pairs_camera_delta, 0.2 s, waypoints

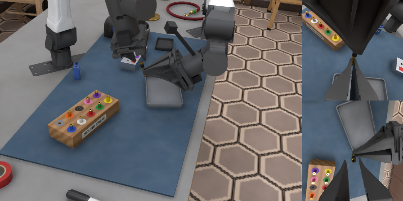R -30 -112 884, 22 78 59, 97 -12 -20, 25. L -9 -79 906, -86 40 31, 0 -62 79, 5. Camera 583, 4 -80 -60

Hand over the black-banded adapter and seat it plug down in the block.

R: position x=+3 y=+9 z=+6 rotation rx=+0.1 ry=+0.2 rz=-0.2 | L: grip=-5
